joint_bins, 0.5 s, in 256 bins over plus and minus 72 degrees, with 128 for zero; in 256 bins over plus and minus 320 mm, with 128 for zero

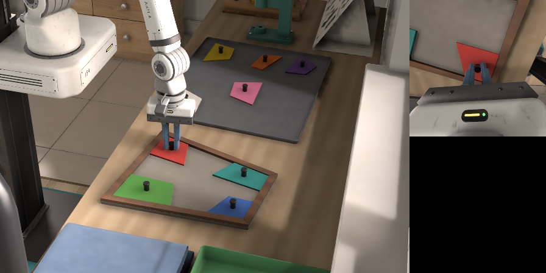R joints 25 40 122 -5 17 61, 458 -193 31, 1 -3 -100, -99 -14 0, 14. Torso joints 542. Base. Camera 895 -1499 984, -22 80 -56, 96 27 1

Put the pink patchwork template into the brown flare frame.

128 128 128 128 128 128 61 128 128 128 128
